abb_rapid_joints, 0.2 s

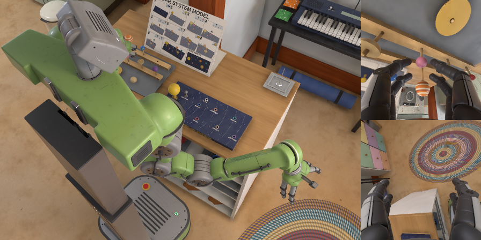R joints 52 -11 56 84 133 131 -93, 378 -573 1076, 26 -33 -91, -96 6 -29, 126, tips 18 -74 147, 18 74 147, -18 74 147, -18 -74 147. L joints 36 -1 15 97 150 98 59, 476 487 931, 39 28 -88, -58 81 0, 38, tips 18 27 146, 18 -27 147, -18 -27 147, -18 27 147. Torso joints 815. Base. Camera -215 -575 2260, 36 37 -85, 67 -74 -3
T_ROB_R: MoveAbsJ [51.7,-11.0,56.0,83.5,132.6,130.5,-93.0], vmax, fine, tool0;
T_ROB_R: g_MoveTo 126.1;
T_ROB_R: Set_thumb [18.4,-73.8,146.7];
T_ROB_R: Set_index [18.4,73.7,146.7];
T_ROB_R: Set_middle [-18.4,73.7,146.7];
T_ROB_R: Set_ring [-18.4,-73.7,146.7];
T_ROB_L: MoveAbsJ [36.4,-1.3,15.0,96.9,150.3,98.5,59.3], vmax, fine, tool0;
T_ROB_L: g_MoveTo 37.6;
T_ROB_L: Set_thumb [18.3,26.5,146.3];
T_ROB_L: Set_index [18.4,-27.0,146.7];
T_ROB_L: Set_middle [-18.4,-26.5,146.9];
T_ROB_L: Set_ring [-18.4,27.1,146.7];
Set_torso [815.4];
Set_base [0.0,0.0,0.0];

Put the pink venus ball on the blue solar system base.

T_ROB_L: g_MoveTo 29.5;
T_ROB_L: Set_thumb [18.3,22.5,147.3];
T_ROB_L: Set_index [18.4,-22.1,146.7];
T_ROB_L: Set_middle [-18.4,-20.5,146.9];
T_ROB_L: Set_ring [-18.4,22.1,146.7];
Set_base [-0.1,0.0,0.0];
